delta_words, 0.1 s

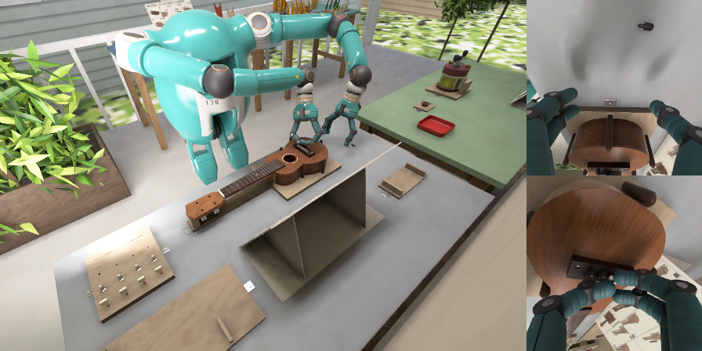R 140 555 752, 5 87 -50, 91 -24 -34, 0, tips 0 -7 128, 12 8 130, -12 5 130. L 275 588 851, -24 95 -18, 58 0 -82, 89, tips 0 54 145, 12 -53 147, -12 -53 147. Base. Camera 646, -2 68 73, 100 3 0

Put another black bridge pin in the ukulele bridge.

R right 1 up 6 tipaway 0 open 11t500492501i500507501m500510501 L right 0 close 1t500500500i500500500m500500500
